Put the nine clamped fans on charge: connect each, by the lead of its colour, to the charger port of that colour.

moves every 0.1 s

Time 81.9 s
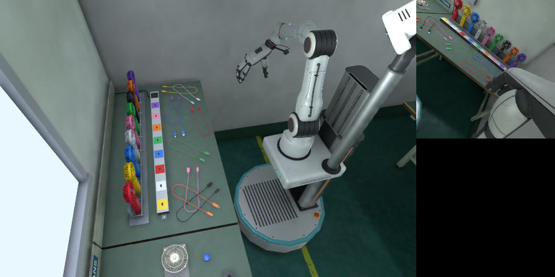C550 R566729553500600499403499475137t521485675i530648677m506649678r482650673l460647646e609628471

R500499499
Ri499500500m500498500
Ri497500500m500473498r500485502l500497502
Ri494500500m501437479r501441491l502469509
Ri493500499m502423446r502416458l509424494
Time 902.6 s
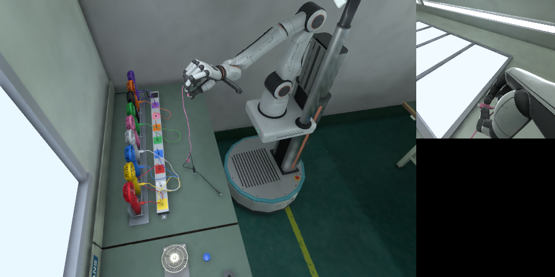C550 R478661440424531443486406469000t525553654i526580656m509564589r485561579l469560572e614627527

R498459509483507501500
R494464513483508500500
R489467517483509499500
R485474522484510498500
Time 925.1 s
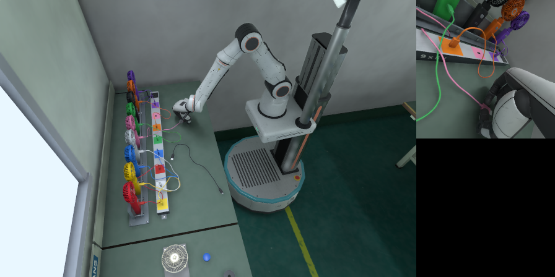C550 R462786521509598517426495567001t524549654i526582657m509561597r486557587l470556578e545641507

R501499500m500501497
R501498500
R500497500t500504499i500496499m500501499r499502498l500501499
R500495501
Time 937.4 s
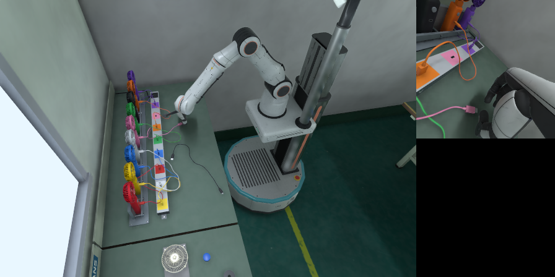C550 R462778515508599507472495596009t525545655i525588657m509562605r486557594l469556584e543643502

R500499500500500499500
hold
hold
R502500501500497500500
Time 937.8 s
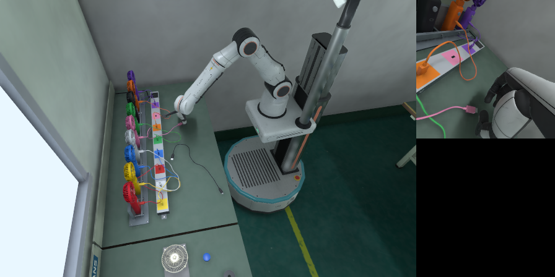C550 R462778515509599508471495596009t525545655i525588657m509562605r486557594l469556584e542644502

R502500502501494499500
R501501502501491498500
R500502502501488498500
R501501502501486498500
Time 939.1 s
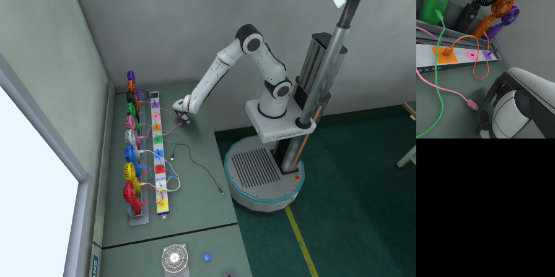C550 R462780516512598515437495578009t525545655i525588657m509562605r486557594l469556584e546641504

R495501496
R490504492
R489505490
R490505491500501501500
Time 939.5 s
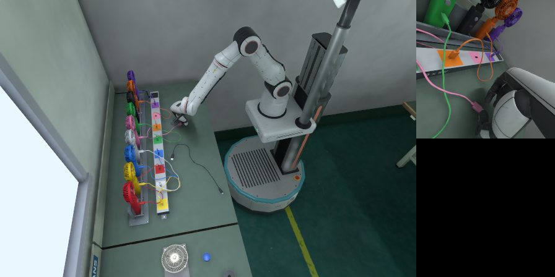C550 R459781514512598515438495578009t525545655i525588657m509562605r486557594l469556584e543643502

R492507493
R496510496
R498508498
R500504500
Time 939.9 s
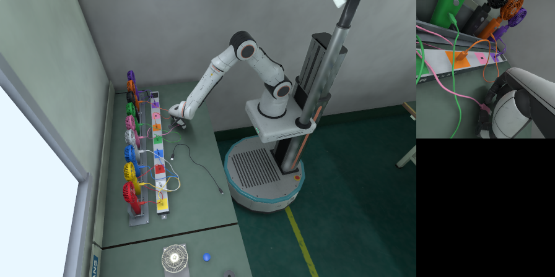C550 R456785511511598515438495579009t525545655i525588657m509562605r486557594l469556584e539647500

hold
R501500501
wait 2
Ri500500499
R501499500t500502500i500497500
Rt500505500i500495500
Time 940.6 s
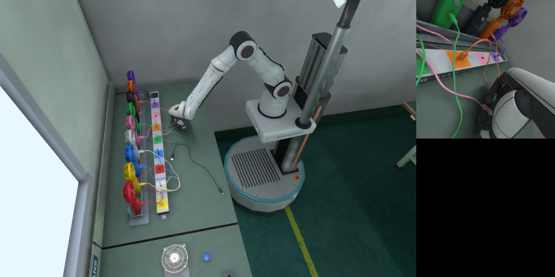C550 R456786511511598515438495579008t524546655i525588657m509562605r486557594l469556584e539647500

Ri500495500
Rt500504500i501495500
Rt500498500i500498500
Rt500500499i500498499m500500499r500500499
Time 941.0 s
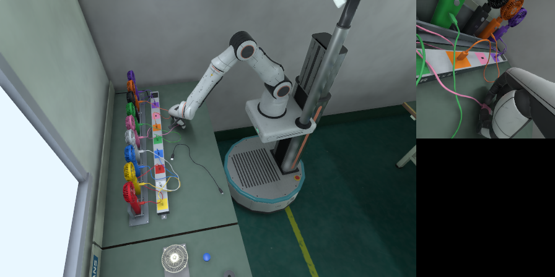C550 R456786511511598515438495579002t524549655i526583657m509562605r486557594l469556584e539647500

Rt500502498i500497498m500500495r500500496l501501496
hold
Rt500503499i500497499m500500495r500500496
Rm500500496r500500496l501501497
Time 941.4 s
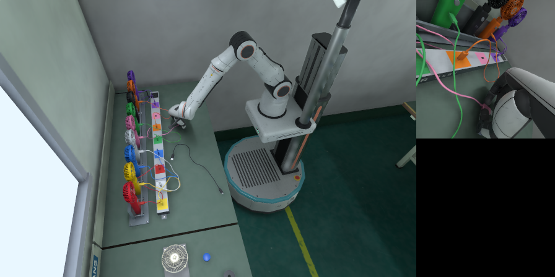C550 R456786511511598515438495579002t524549654i526582656m509562601r486557590l470557581e539647500

Rm500500496r500500496l500501497
Rt501503499m500500496r500501496l500501497
R500498501m500500496r500501497l500501497
R500496501
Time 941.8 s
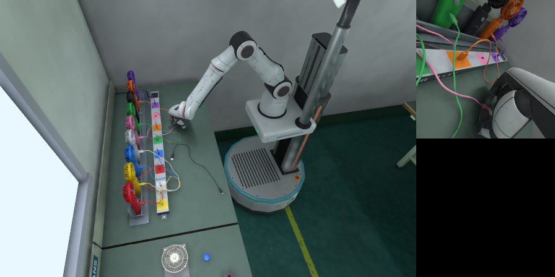C550 R456786511511598515438495579002t525549654i526582657m509562595r486558585l469558577e539647500

R501495501m500501498r499502498
R501494500
R501490500
R501487500
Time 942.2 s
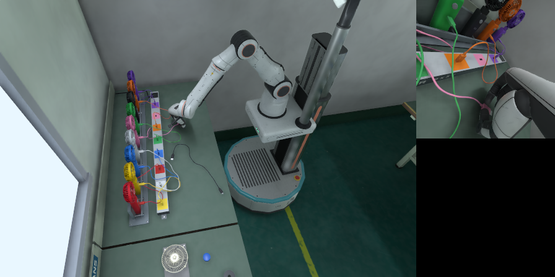C550 R456783511511598515438495578002t525549654i526582657m509563593r486559583l469558576e541645501

R501491501
R500496501
hold
hold
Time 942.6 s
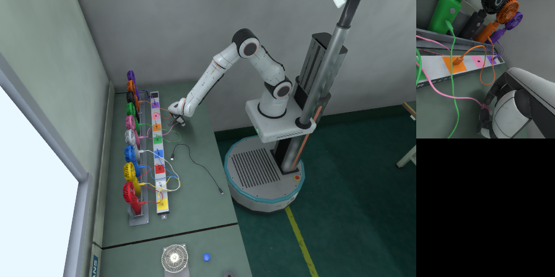C550 R456781511511598515438495579002t525549654i526582657m509563593r486559583l469558576e542644501

R497491500500502502500
R492484500499505503500
R488484501497510506500
R485488502497514508500
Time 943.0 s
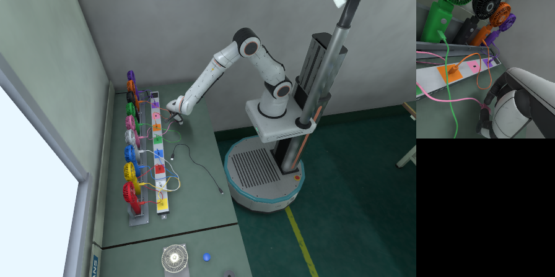C550 R452776511507599512445493584002t525549654i526582657m509563593r486559583l469558576e543644502

R483491501496515509500
R481493500496516510500
R481496500496516510500
R481499500497515510500
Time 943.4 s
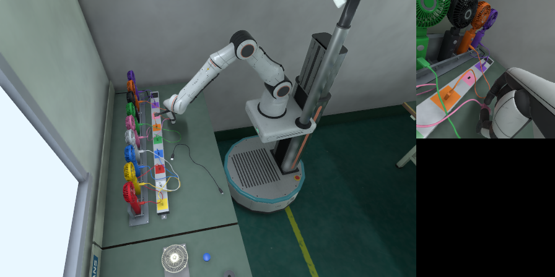C550 R444773510496600506465493594002t525549654i526582657m509563593r486559583l469558576e539647501

R483501501497513509500
R486503501497511507500
R489507501498508505500
R492510500
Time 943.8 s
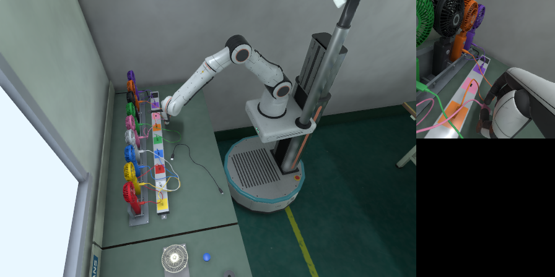C550 R436775510485599504486494599002t525549654i526582657m509563593r486559583l469558576e534651500

R497507500500501501500
R499501501
hold
hold
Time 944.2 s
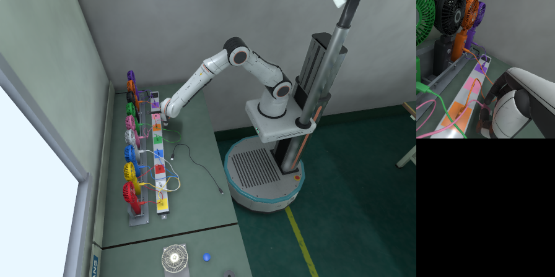C550 R435777510484599504487494599002t525549654i526582657m509563593r486559583l469558576e533653500

R497504498
R494508497
R495508498
R498505500
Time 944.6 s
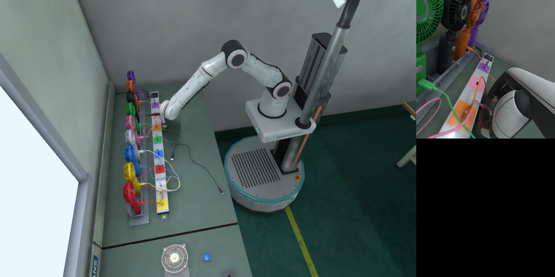C550 R433780509485599504487494599002t525549654i526582657m509563593r486559583l469558576e530656499

R501504500
R501504500499500501500
R500501500
R498498501
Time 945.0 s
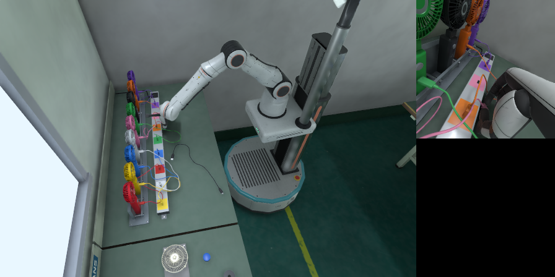C550 R433781509484599503487495599002t525550654i526582657m509563593r486559583l469558576e530656499

R498499501
R500502501
R501503500i501497498
R501503500
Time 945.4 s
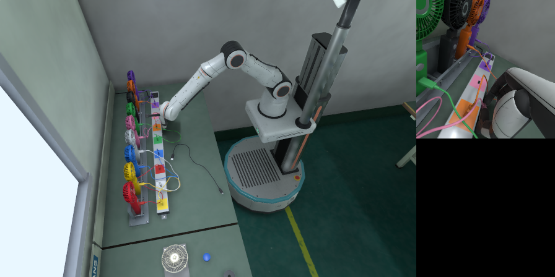C550 R432782509484599503487495599002t525550654i526582656m509563593r486559583l469558576e529657499

hold
Ri500497499
hold
hold
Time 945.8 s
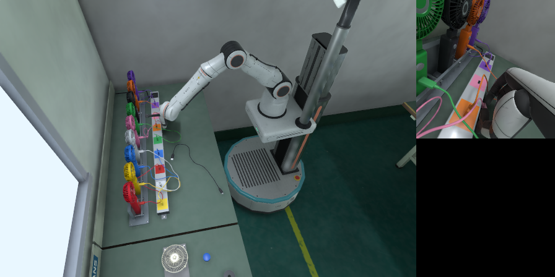C550 R432782509483599503487495599002t525550654i526582656m509563593r486559583l469558576e529657499

R500502500t500501500i500498500
R500503500t501500500i501500500
R499505500t500499500i500501500
R499505499
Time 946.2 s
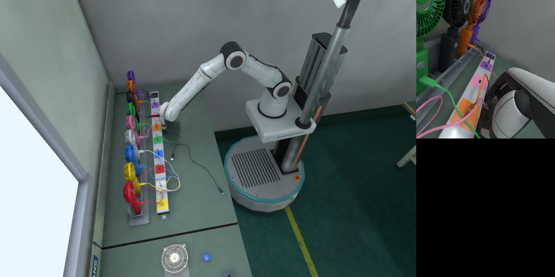C550 R431783509484599503487495599003t524549654i526583656m509563593r486559583l469558576e529658499

R499503500
R500500500
hold
Rt501502500i500498499m499499512r500498510l501497509
Rt501508498i501493497m500499509r500498507l501497506
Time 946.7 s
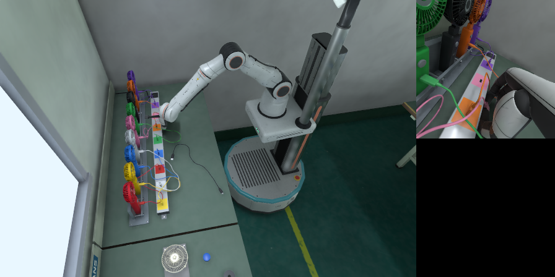C550 R431784509484599503487495599003t524549653i526584656m509562595r486559585l469557577e528658498

Rt502513495i502488494m500500503r500500502l501499501
Rt502514494i502487493m500500495r500500496
Rt502511496i502489495r500500496l501501496
Rm500500496r500501496l501501497
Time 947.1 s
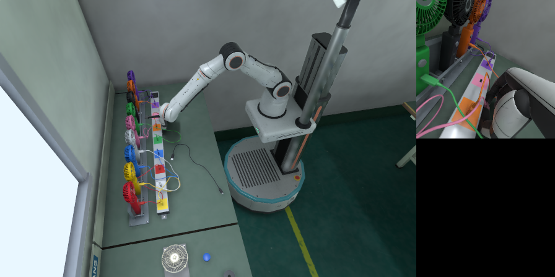C550 R431784509484599503487495599000t524551653i526583656m509562597r486558587l470556578e528658498

Rm500500496r500501496l501501497
Rt502513494i502487493m500500496r500501496l500501497
Rm500500496r500501496l500501497
Rt502514494m500501497
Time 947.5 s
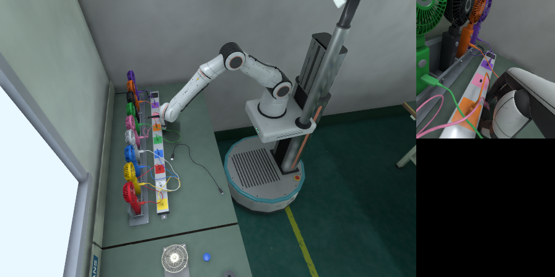C550 R431784509484599503487495599000t524551654i526583656m509562592r486559582l469558574e528658498

R501500501i503486493m500501497r499502498l500501498
R502499501
R503496501m500502499r499502498l500501499
R505492501
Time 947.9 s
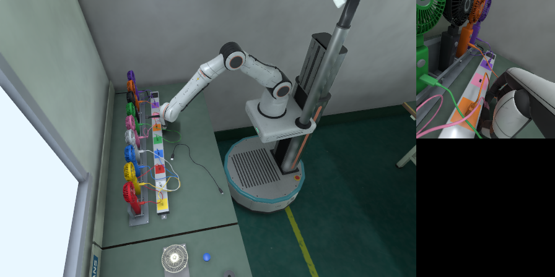C550 R432783509484599503487495599001t524551654i526583656m509563589r485561580l469559572e529658499

R507485502
R508480502
R506474505500500502500
R505471508499500504500
